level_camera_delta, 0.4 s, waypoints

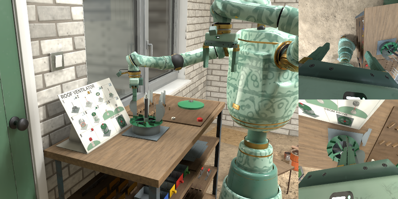R -79 443 1536, 0 100 1, 1 -1 100, 1. L 259 188 1080, 0 100 0, -69 0 72, 110. Base. Camera 621, 0 28 96, 100 0 0

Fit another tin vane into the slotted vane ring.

R500510498500497500499 L501500501500501500500 B500500500
